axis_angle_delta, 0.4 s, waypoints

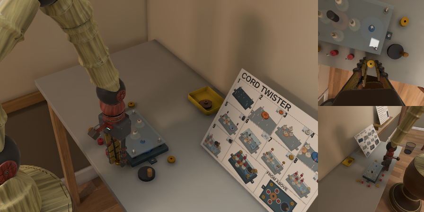R 390 140 43, 1 0 -100, 33 -94 0, 24. Base. Camera 42 -740 1034, 38 67 -64, 87 -50 -1

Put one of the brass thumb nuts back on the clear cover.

position: 0.7 0.0 2.7; rotation: 0.00 0.00 1.00 18.2; gripper: 0.0
base: 0.0 0.0 0.0
